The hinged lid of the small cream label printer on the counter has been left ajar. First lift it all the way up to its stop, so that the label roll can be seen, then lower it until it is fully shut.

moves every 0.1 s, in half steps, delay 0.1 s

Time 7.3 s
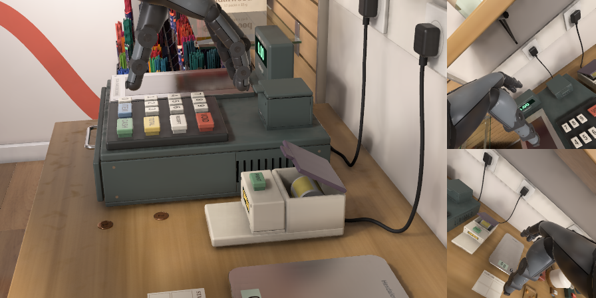C523 R489555435499600500599501513096t517487622i529606624m506607625r482607621e399539378 L493540556500600500401500485096t517513622i529394623m506393625r482393621e414535612

hold
R504512510
R513530526500500498500
R517546544500500496500
R516554560502500494500
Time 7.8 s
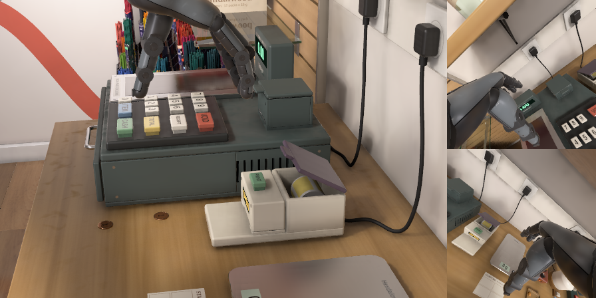C523 R491561440501600500599500513096t517487622i529606623m506607625r482607621e401537379 L493540555500600500401500485096t517513622i529394623m506393625r482393621e414535612

R512558570502500490500
R508560574502500488500
R504560576504500486500
R502562576504500482500
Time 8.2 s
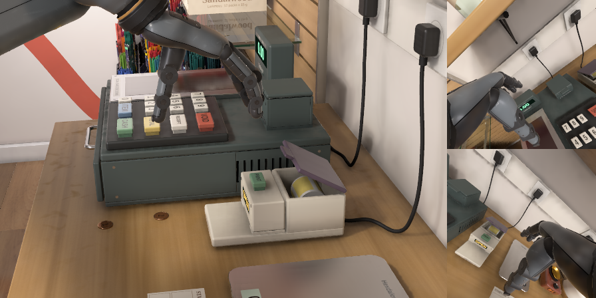C523 R494574456509600501599491513096t517487622i529606623m506607625r482607621e410546382 L493540556500600500401500485096t517513622i529394623m506393625r482393621e414535612

R500562574503500480500
R498564572503500480500
R498570568505500478500
R500578562505500476500
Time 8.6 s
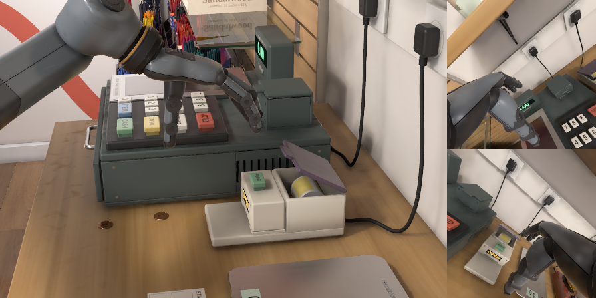C523 R494591474526597503596474512096t517487622i529606623m506607625r482607621e416562388 L493540556500600500401500485096t517513622i529394623m506393625r482393621e414535612

R499574548503498476500
R499562530503498480500
R500546514502500486500
R502526504502500492500
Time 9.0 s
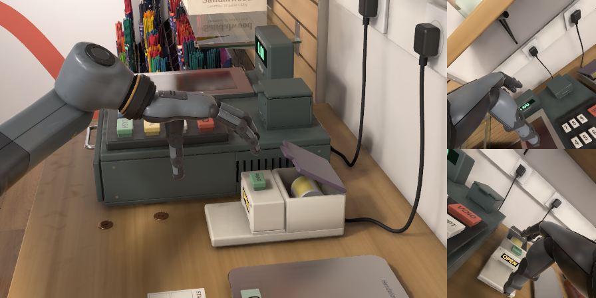C523 R495603479538593505592462513096t517487622i529606623m506607625r482607621e414575393 L493540556500600500401500485096t517513622i529394623m506393625r482393621e414535612

R502512502
R500504500
hold
hold
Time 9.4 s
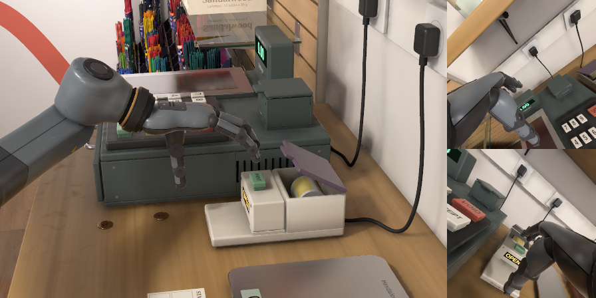C523 R495604480539592506591461513096t517487622i529606623m506607625r482607621e414576393 L493540556500600500401500485096t517513622i529394623m506393625r482393621e414535612

R502502500
R510512500
R520522501
R530526505
R536526507
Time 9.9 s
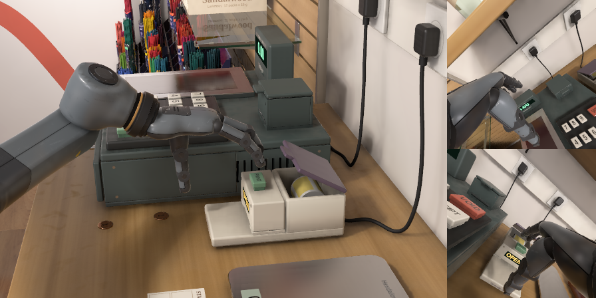C523 R499608480539592505591461513096t517487622i529606623m506607625r482607621e415578395 L493540555500600500401500485096t517513622i529394623m506393625r482393621e414535612

R538512507
R536496505
R530476503500500502500
R526464503500500504500e528478507
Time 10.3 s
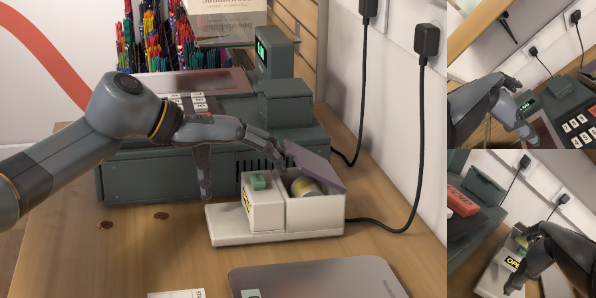C523 R506609481538592505591461513096t517487622i529606623m506607625r482607621e419579398 L493540556500600500401500485096t517513622i529394623m506393625r482393621e414535612

R530456505498500510500
R538454507496500514500
R548458509498500516500
R554466509498500516500
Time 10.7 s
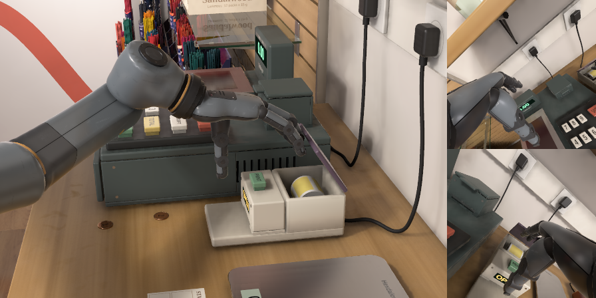C523 R513600482531595504594469513096t517487622i529606623m506607625r482607621e428573402 L493540555500600500401500485096t517513622i529394623m506393625r482393621e414535612

R552478509498500510500
R548486507498500504500
R538494505
R528496503
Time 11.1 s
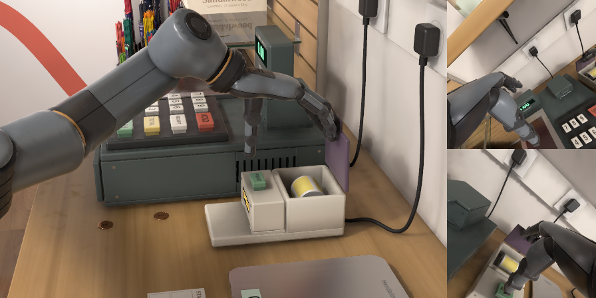C523 R525596484524597503596476513096t517487622i529606623m506607625r482607621e435570409 L493540556500600500401500485096t517513622i529394623m506393625r482393621e414535612

R518500502
R512502502
hold
hold
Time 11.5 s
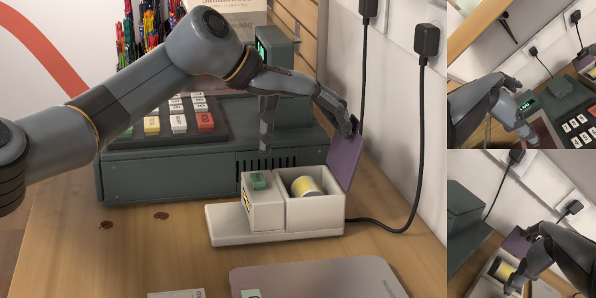C523 R528596484524597503596476513096t517487622i529605624m506606625r482607621e436570410 L493540555500600500401500485096t517513622i529394623m506393625r482393621e414535612

hold
R498478498i500502499
R498456498m500501500e508476496
R512448504i500501500e516470506
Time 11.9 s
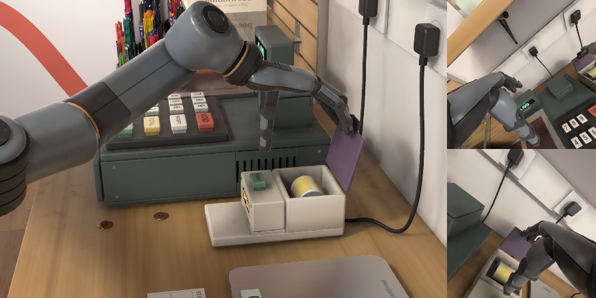C523 R528591484524597503596476513096t517487622i529605624m506607625r482607621e437568410 L493540556500600500401500485096t517513622i529394623m506393625r482393621e414535612

R530454507500500504500
R546478509500500506500
R548508507500500506500
R530532505
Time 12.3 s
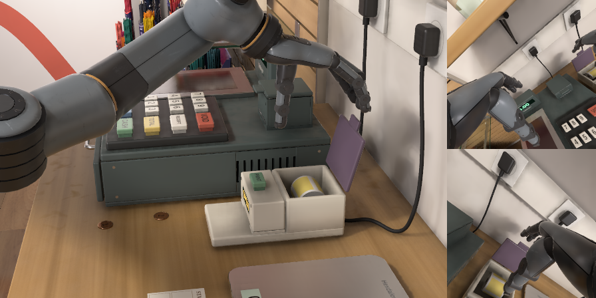C523 R537586485520598503597479513096t517487622i529606623m506607625r482607621e442564416 L493540556500600500401500485096t517513622i529394623m506393625r482393621e414535612

R506540500
R480532495
R460516493
R448504491
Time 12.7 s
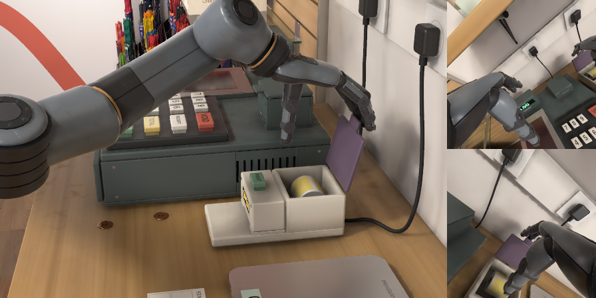C523 R534593485521598503597479513096t517487622i529607623m506607625r482607621e440567414 L493540555500600500401500485096t517513622i529394623m506393625r482393621e414535612

R442500492
R438508490i500499500e473502461
R436520490
R440532490
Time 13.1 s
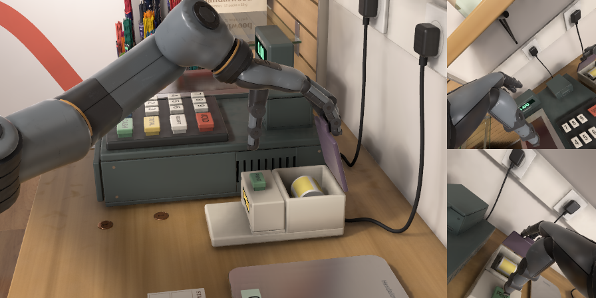C523 R520595483521598503597479513096t517487622i529606623m506607625r482607621e433569406 L493540556500600500401500485096t517513622i529394623m506393625r482393621e414535612

R448540491
R458546495
R470548497
R480544497
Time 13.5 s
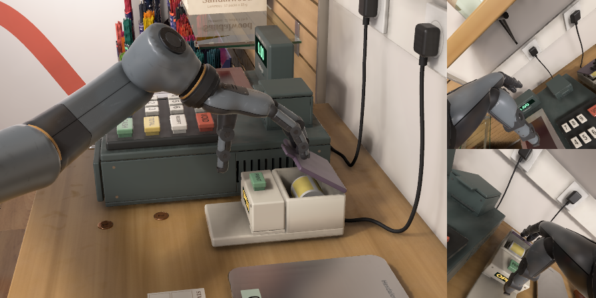C523 R510604482521598503597479513096t517487622i529606623m506607625r482607621e427573401 L493540555500600500401500485096t517513622i529394623m506393625r482393621e414535612

R488534498
R494526500
R496522500
R498516500
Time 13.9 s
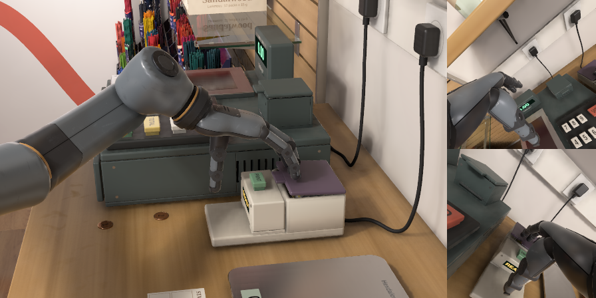C523 R508611481520598503597479513096t517487622i529606623m506608625r482607621e425576401 L493540556500600500401500485096t517513622i529394623m506393625r482393621e414535612

R500512500
R500512500m500499500
hold
hold
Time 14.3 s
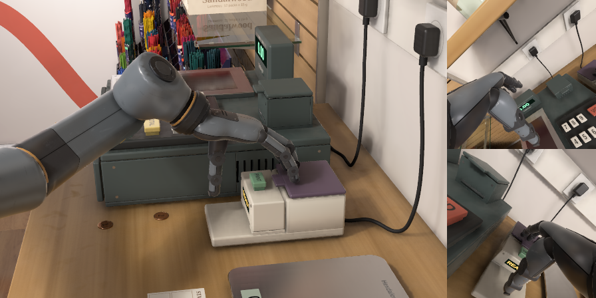C523 R508611481522598503597478513096t517487622i529606623m506609624r482607621e424576401 L492540555500600500401500485096t517513622i529394623m506393625r482393621e414535612

Rm500497501
R500506500
R496486500e506484496
R492462498
R482436496
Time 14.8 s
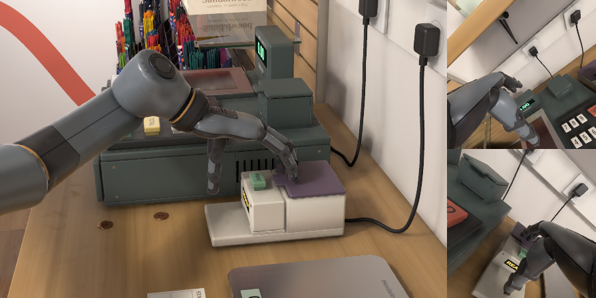C523 R507606481521598503597479513096t517487622i529606623m506606625r482607621e425574400 L493540556500600500401500485096t517513622i529394623m506393625r482393621e414535612

R466422495m500501500
R454422493
R448432493
R452448493e491472478
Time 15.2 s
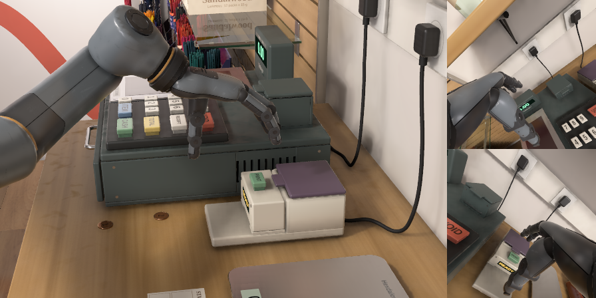C523 R497590480521598503597479513096t517487622i529606623m506607625r482607621e424568396 L492540556500600500401500485096t517513622i529394623m506393625r482393621e414535612

R460464493498500500500 L500500500
R476482495
R492494498
hold
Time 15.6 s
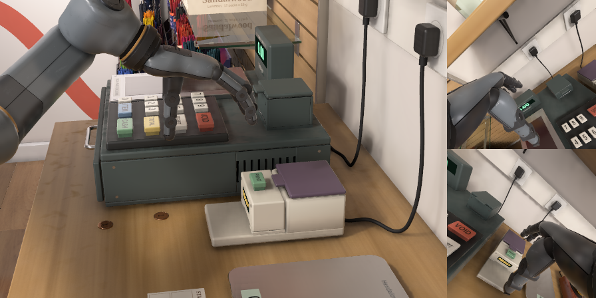C523 R493587479521598503597479513096t517487622i529606623m506607625r482607621e423565393 L492540556500600500401500485096t517513622i529394623m506393625r482393621e414535612

hold
hold
hold
hold
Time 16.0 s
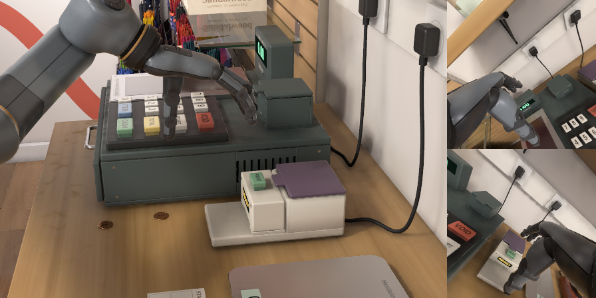C523 R493587479521598502597479513096t517487622i529606623m506607625r482607621e423565393 L493540556500600500401500485096t517513622i529394623m506393625r482393621e414535612

hold
hold
hold
hold
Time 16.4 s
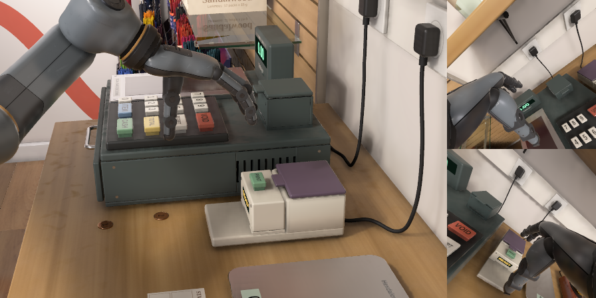C523 R493587479521598502597479513096t517487622i529606623m506607625r482607621e423565393 L493540556500600500401500485096t517513622i529394623m506393625r482393621e414535612

hold
hold
hold
hold
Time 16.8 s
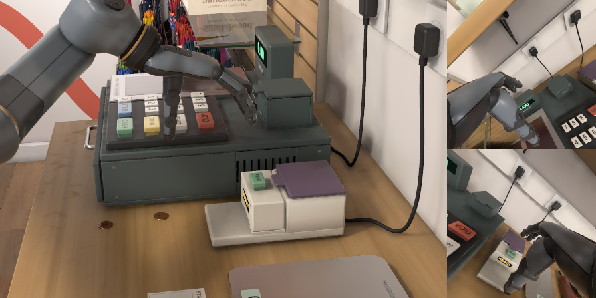C523 R493587479521598502597479513096t517487622i529606623m506607625r482607621e423565393 L493540556500600500401500485096t517513622i529394623m506393625r482393621e414535612

done
